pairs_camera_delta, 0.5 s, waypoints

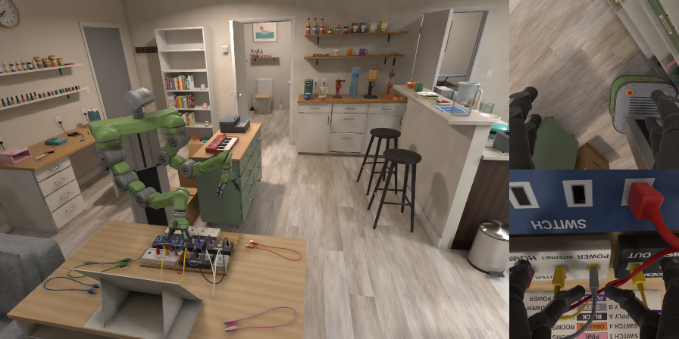R -378 384 1368, -5 100 -8, 98 4 -17, 126, tips 19 -80 144, 18 83 143, -18 20 145, -18 -19 146. L -170 151 1857, 3 90 43, -80 28 -53, 126, tips 18 74 147, 18 -74 147, -18 -74 147, -18 74 147. Base. Camera 1775, -4 -90 -43

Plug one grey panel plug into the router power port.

R: position x=-1 y=-2 z=-1 rotation rx=+0.1 ry=+0.0 rz=+0.0 thumb thumb_x=-1 thumb_y=-3 thumb_z=-2 index index_x=+0 index_y=-1 index_z=+0 middle middle_x=+0 middle_y=-16 middle_z=-1 ring ring_x=+0 ring_y=+15 ring_z=-2 | L: position x=+0 y=+0 z=+0 rotation rx=+0.0 ry=+0.0 rz=-0.1
